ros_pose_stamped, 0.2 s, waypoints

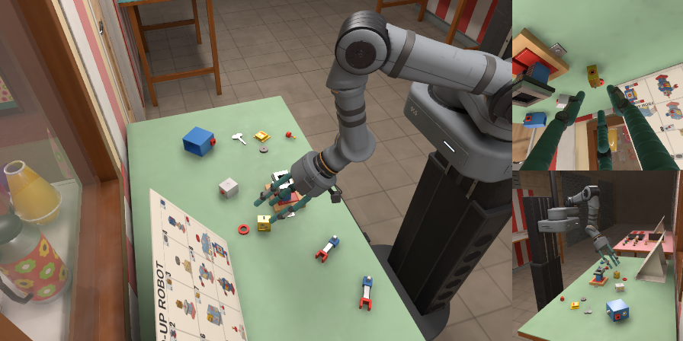R 505 -48 97, 62 -20 -76, -10 94 -33, 53. Base. Camera 697 568 881, -18 -69 -71, -96 28 -3
pose: {position: {x: 0.5045, y: -0.0481, z: 0.0968}, orientation: {x: -0.100, y: 0.933, z: -0.142, w: 0.314}}
gripper: {position: 0.0526}
base: {forward: 0.0000, left: 0.0000, turn_left: 0.000}

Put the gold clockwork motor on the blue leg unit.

pose: {position: {x: 0.5088, y: -0.0508, z: 0.0808}, orientation: {x: -0.100, y: 0.934, z: -0.141, w: 0.314}}
base: {forward: 0.0000, left: 0.0002, turn_left: 0.000}
